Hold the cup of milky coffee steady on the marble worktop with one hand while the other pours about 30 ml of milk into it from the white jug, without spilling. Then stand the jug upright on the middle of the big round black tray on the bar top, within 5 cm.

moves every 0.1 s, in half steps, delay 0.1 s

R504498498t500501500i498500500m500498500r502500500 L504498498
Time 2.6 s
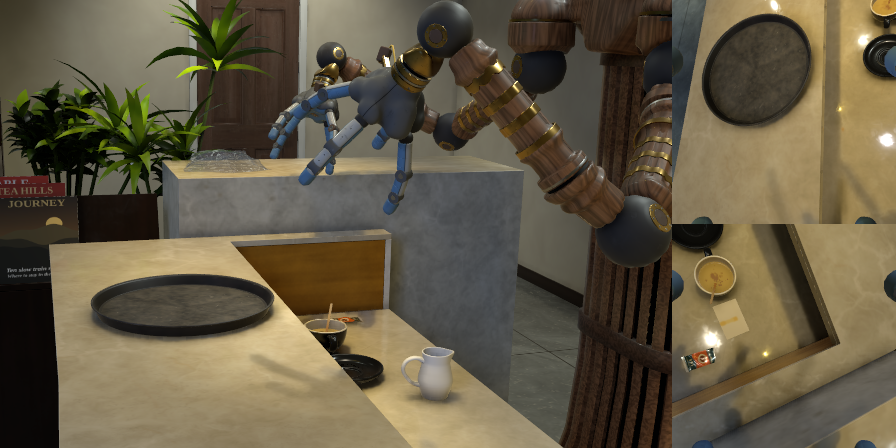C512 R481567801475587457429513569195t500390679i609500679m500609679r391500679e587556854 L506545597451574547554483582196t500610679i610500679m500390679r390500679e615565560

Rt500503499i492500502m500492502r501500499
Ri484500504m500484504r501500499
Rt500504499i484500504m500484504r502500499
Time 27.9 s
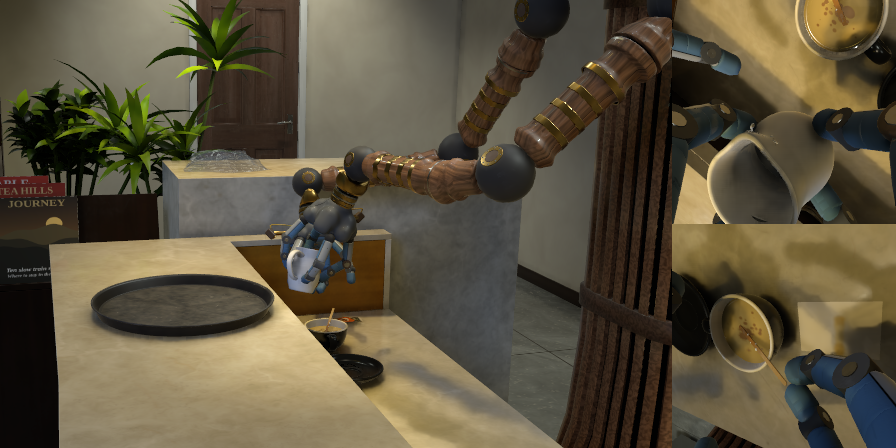C512 R492646770511587451555535576104t500392678i515500679m500515679r397500679e587566815 L486621724459590513590537523066t500544678i542499678m500459679r454498678e582554634

R499466510 L497404490523476487500m503529488e489486485
R502478504 L484414469521474489500e489488483
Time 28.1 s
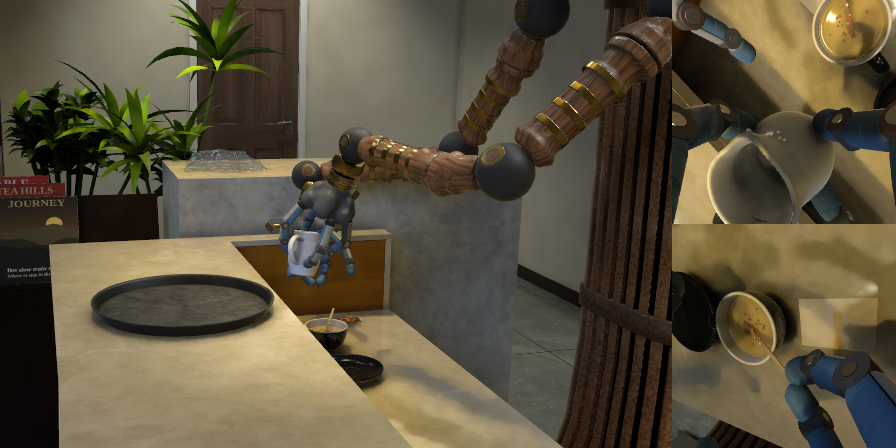C512 R492643771511587451555535576104t500392678i515500679m500515679r397500679e587565816 L486611723462591518589530534066t500544678i542499678m500459679r454498678e581553631

R504492500 L471430448516472493500e491488479
L458450430512472497500e493486476
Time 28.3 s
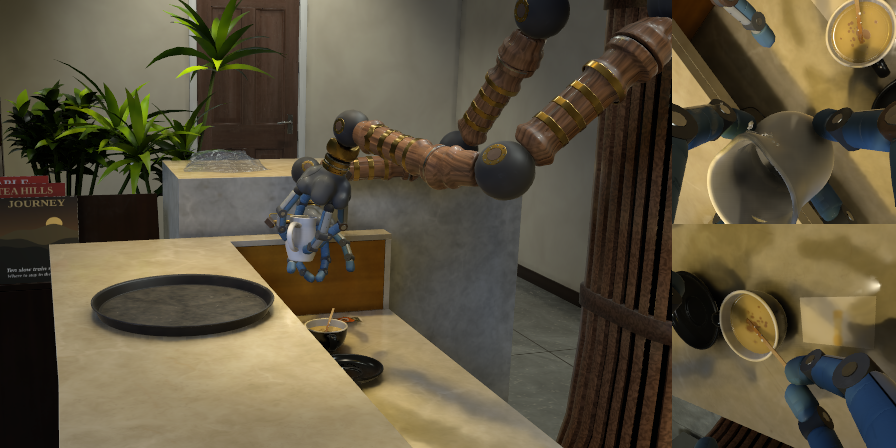C512 R492642771511587451555535576104t500392678i515500679m500515679r397500679e587565816 L483603718463591520585525546066t500544678i542499678m500458679r454498678e581552629

L453468417508474498500e493486478
L451478413506476498500e491486479
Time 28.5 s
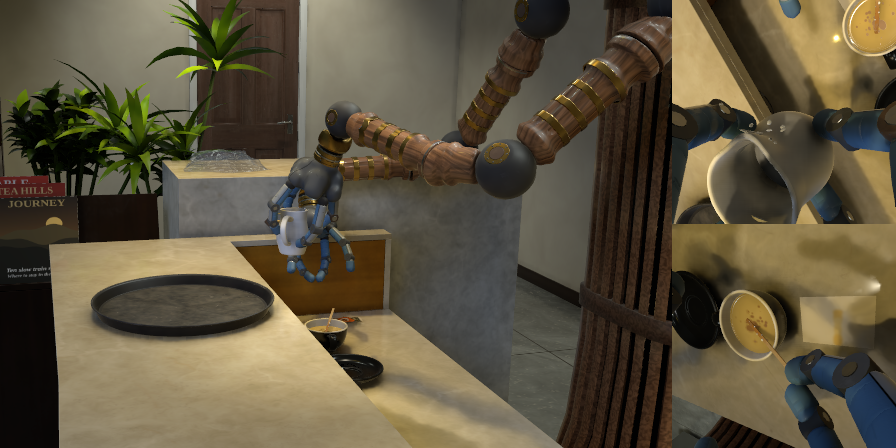C512 R492642771512587451555535576104t500392678i515500679m500515679r397500679e587565816 L477600709462590519581522555066t500544678i542499678m500458679r454498678e580551626

L451482415504476500500e489484481
L451482417504476500500e487480483
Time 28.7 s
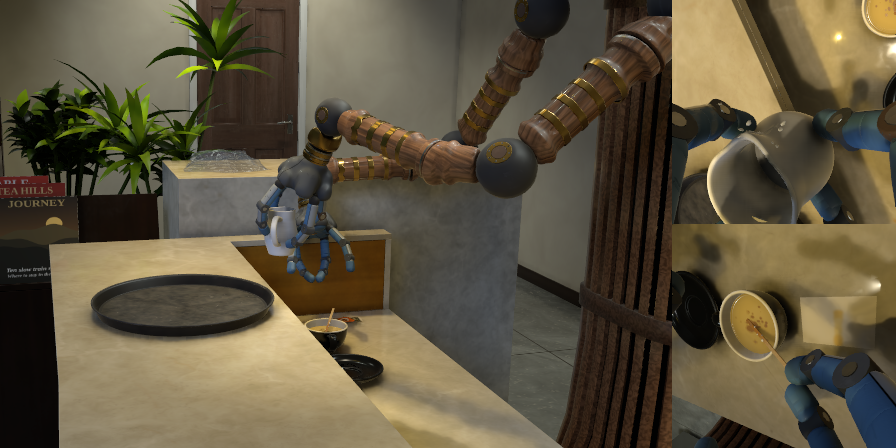C512 R492642771512587451555535576104t500392678i515500679m500515679r397500679e587565816 L471598700461590517575521562066t500544678i542499678m500458679r454498678e580550623

L451482415504476500500e487480485
L451482413502476500500e485478487
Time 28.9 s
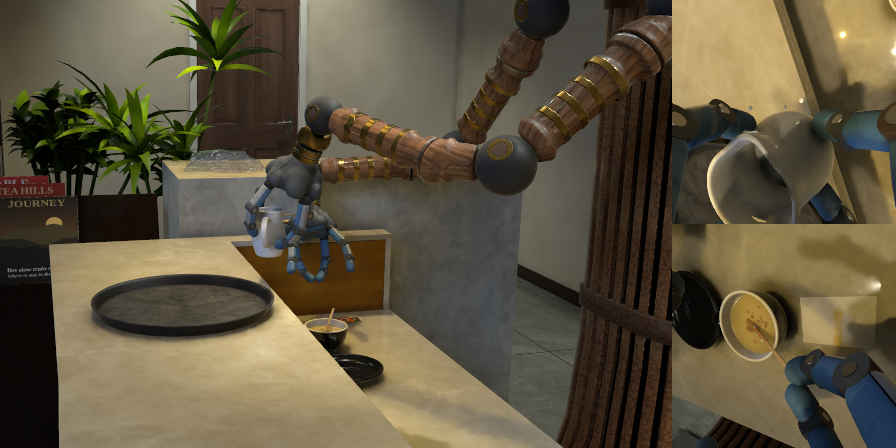C512 R492642771512587451555535576104t500392678i515500679m500515679r397500679e587565816 L466597693460590516571520568066t500544678i542499678m500458679r454498678e579549622

L451486413502476500500e483476487
L453494413502476502500
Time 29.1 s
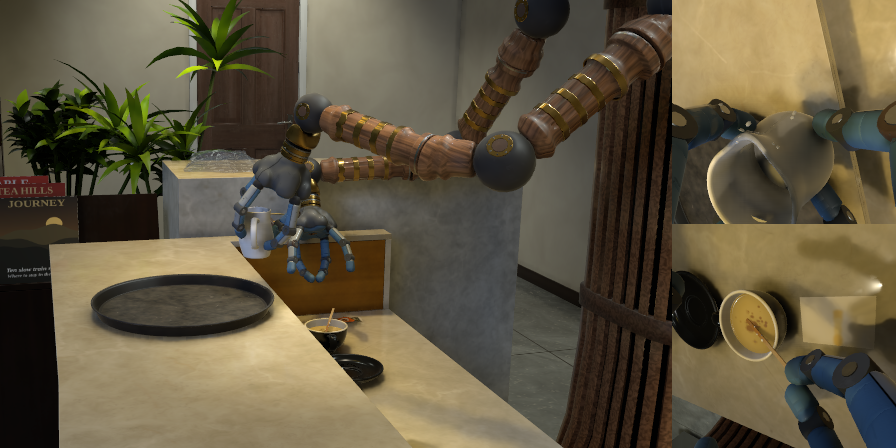C512 R492642771512587451555535576104t500392678i515500679m500515679r397500679e587565816 L460596683459590513565519574066t500544678i542499678m500458679r454498678e578547620

L453500411502476502500
L455506413500476502500
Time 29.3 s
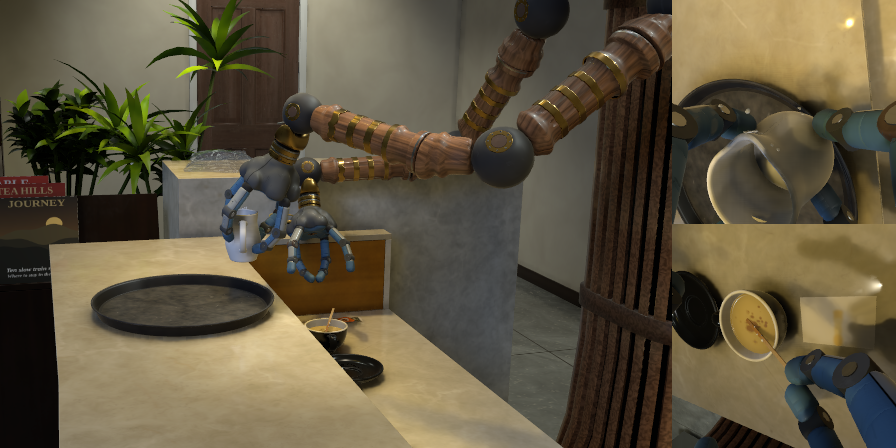C512 R492642771512587451555535576104t500392678i515500679m500515679r397500679e587565816 L454596674458590510557518580066t500544678i542499678m500458679r454498678e577545618

L455508413498476502500
L457514417498478502500
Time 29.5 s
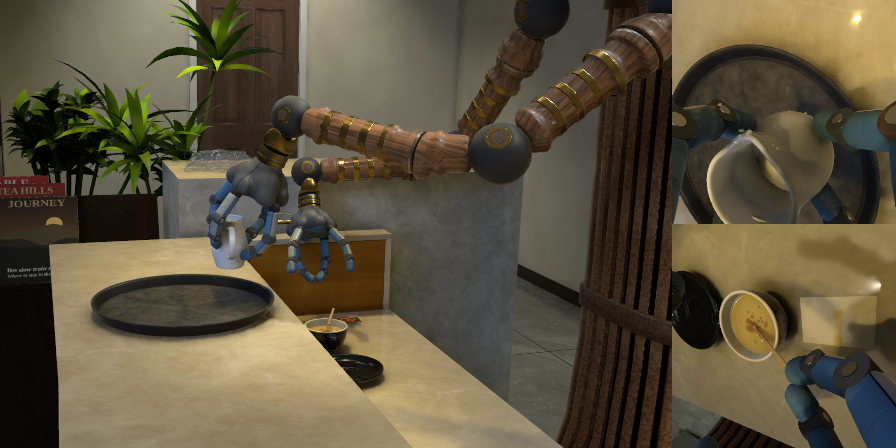C512 R492642771512587451555535576104t500392678i515500679m500515679r397500679e587565816 L447597662457590505548518586066t500544678i542499678m500458679r454498678e575542618

L458520422500480502500e472466504
L465530438500484502500
